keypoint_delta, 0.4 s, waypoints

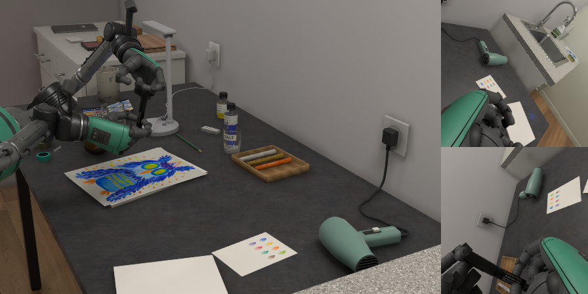R -170 440 1244, 55 -1 84, 77 41 -49, 1, tips 15 35 105, 19 57 108, 6 45 63, -10 43 56, -22 42 51. L -180 360 1213, -22 31 -93, -94 -32 12, 14, tips 17 -26 106, 19 -66 107, 6 -43 74, -10 -40 66, -21 -39 59. Camera 666, 0 38 93, 100 -1 0

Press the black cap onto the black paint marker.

R505487497503502497496498501t504514493i503484489m500500500r500499500l500500500 L499512501494499502502503501t500500500i497497502m500499500r500500500l500500499
